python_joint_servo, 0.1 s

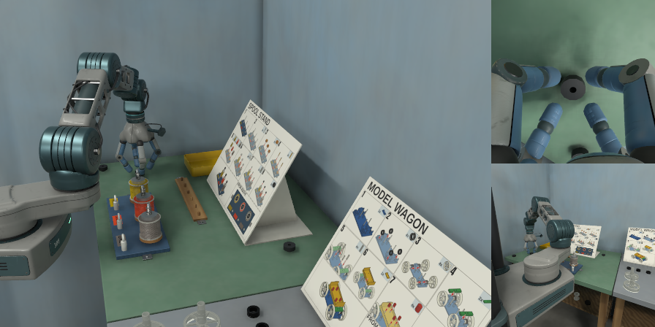R joints -22 -60 51 71 0 58 -118, 284 545 835, 0 0 -100, -94 -33 0, 46, tips 0 -32 157, 32 0 158, 0 32 157, -32 0 158. Torso joints 571. Base. Camera 579 -1131 1544, 3 92 -39, 100 -4 0
arm.servo_j([-0.382, -1.045, 0.897, 1.232, -0.003, 1.017, -2.052])
arm.gripper.move(0.046)
arm.move_thumb(0.000, -0.032, 0.157)
arm.move_index(0.032, 0.000, 0.158)
arm.move_middle(0.000, 0.032, 0.157)
arm.move_ring(-0.032, 0.000, 0.158)
torso.move(0.571)
base.move(0.000, 0.000, 0.000)

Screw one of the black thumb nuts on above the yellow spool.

arm.servo_j([-0.380, -1.047, 0.922, 1.238, -0.003, 0.983, -2.052])
arm.move_middle(0.000, 0.033, 0.157)
arm.move_ring(-0.032, 0.000, 0.157)
